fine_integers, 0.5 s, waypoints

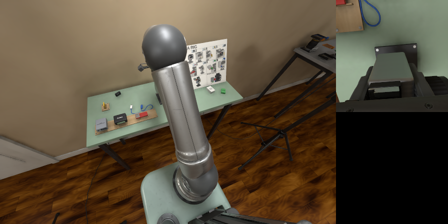R 580 -27 131, 0 0 -100, 100 -1 0, 48. Base. Camera 1 124 665, 55 -21 -81, -35 -94 0
58001,-2744,13122,22321,22067,-52,4795,0,0,0

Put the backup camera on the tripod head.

59494,-2826,13320,21687,22137,215,3765,0,1,-1
